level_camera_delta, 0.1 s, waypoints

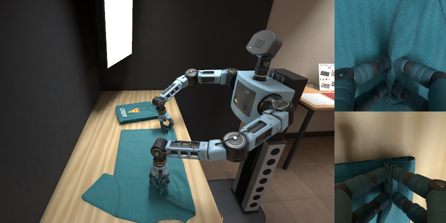R 35 748 1115, 33 94 4, 93 -33 12, 0, tips 18 -9 128, 19 8 129, -19 9 129, -19 -7 128. L -14 745 623, 0 100 0, 99 0 13, 0, tips 19 10 129, 19 -6 129, -19 -8 129, -19 8 129. Base. Camera 778, 2 48 88, 100 -4 0

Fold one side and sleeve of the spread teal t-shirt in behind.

R500499500500500502499t500517491i500474484m500473482r500525483 L500499500500500498500t500483491i500525484m500526484r500474484 B500500500
